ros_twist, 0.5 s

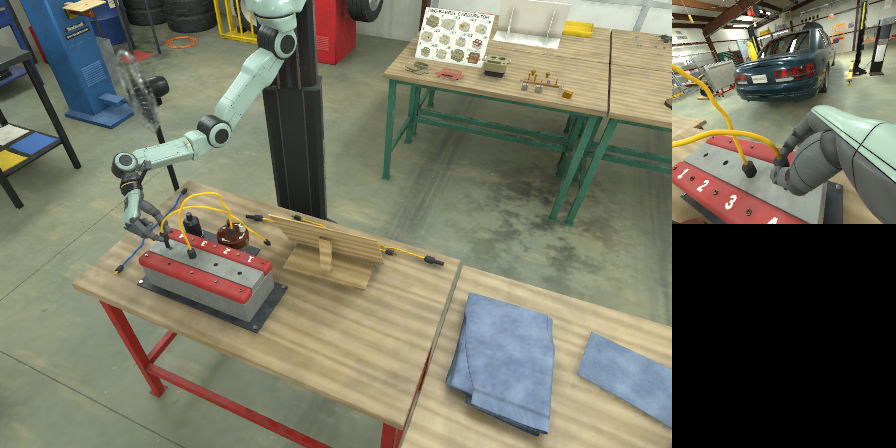R 756 -283 194, 16 71 -69, 98 -21 1, 9, tips 21 37 148, 21 74 150, 9 55 75, -14 52 67. Base. Camera 1749 381 1186, -73 -8 -67, -9 100 -2

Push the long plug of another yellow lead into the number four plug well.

twist: {linear: {x: -0.008, y: 0.005, z: -0.016}, angular: {x: 0.02, y: -0.02, z: 0.00}}
gripper: {position: 0.000}
thumb: {thumb_x: 0.000, thumb_y: 0.000, thumb_z: 0.000}
index: {index_x: 0.000, index_y: 0.000, index_z: 0.000}
middle: {middle_x: 0.000, middle_y: 0.000, middle_z: 0.000}
ring: {ring_x: 0.000, ring_y: 0.000, ring_z: 0.000}
cmd_vel: {linear: {x: 0.000, y: 0.000}, angular: {z: 0.000}}
